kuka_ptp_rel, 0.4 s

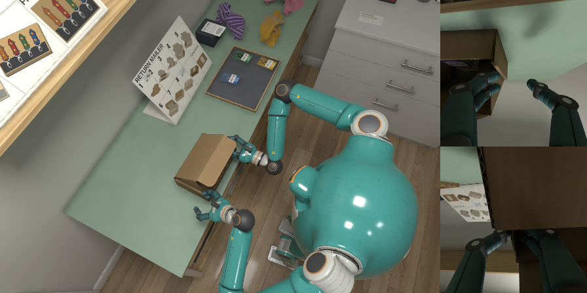R joints 82 36 -111 119 -17 -111 35, 502 -106 960, 100 -9 -1, 9 100 2, 0, tips 0 -8 144, 12 6 145, -12 7 146. L joints 42 54 -40 138 21 -87 -27, 463 170 968, 77 -10 -63, 14 99 2, 44, tips 0 31 146, 12 -30 147, -12 -30 147. Torso joints 485. Base. Camera 228 366 2032, 23 -37 -90, -90 -43 -5

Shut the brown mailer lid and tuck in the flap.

R: PTP_REL {A1 -0.01, A2 0.06, A3 -0.01, A4 -0.02, A5 -0.01, A6 0.08, A7 0.05}
L: PTP_REL {A1 2.52, A2 9.15, A3 9.80, A4 -15.55, A5 33.92, A6 18.04, A7 -18.61}
L: GRIP(69.5)
L: SET_thumb({thumb_x 0.0, thumb_y 7.9, thumb_z 0.0})
L: SET_index({index_x 0.0, index_y -7.7, index_z 0.0})
L: SET_middle({middle_x 0.0, middle_y -7.6, middle_z 0.0})
